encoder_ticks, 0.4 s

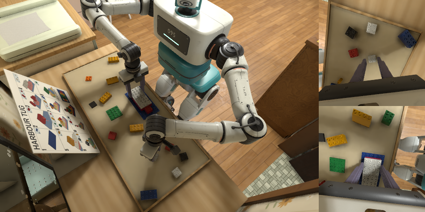R joints 100 17 -99 112 -83 81 8, 349 -17 54, 0 0 -100, -100 8 0, 63. L joints 82 55 -79 97 -94 95 -28, 480 297 51, 1 -1 -100, 94 35 0, 42. Torso joints 264. Base. Camera 638 489 816, -36 -40 -84, -77 64 2
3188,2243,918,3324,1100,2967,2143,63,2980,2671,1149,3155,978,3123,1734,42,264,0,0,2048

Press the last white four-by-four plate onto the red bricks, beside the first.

3186,2242,915,3325,1096,2964,2145,75,2956,2662,1137,3145,958,3100,1732,42,264,0,0,2048
